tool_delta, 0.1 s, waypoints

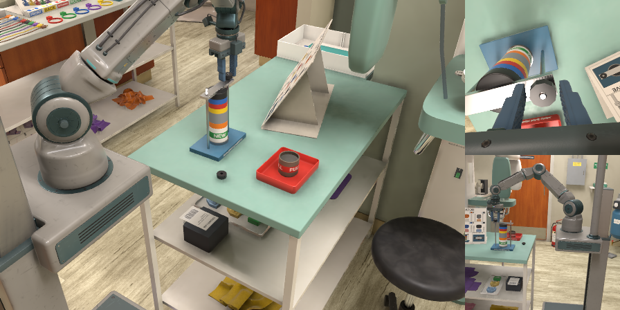R -13 597 1293, 0 100 0, 66 0 75, 38. Base. Camera 820, 0 57 82, 100 0 0

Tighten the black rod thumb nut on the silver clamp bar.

R500500501500500468500 B500500500
